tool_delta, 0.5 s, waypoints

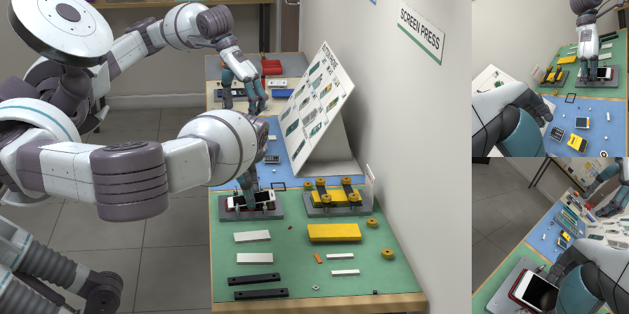R 19 796 1365, 15 99 -1, -4 2 100, 50, tips 21 21 153, 30 92 155, 6 92 155. L 2 676 1659, 0 100 0, -74 0 67, 69, tips 21 -13 153, 30 -103 155, 6 -103 154. Camera 838, -1 45 89, 100 2 0

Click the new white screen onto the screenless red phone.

R503502503500500500485t500506499i500496499m500498500 L500500500500500500501t500500500i500500500m500500500
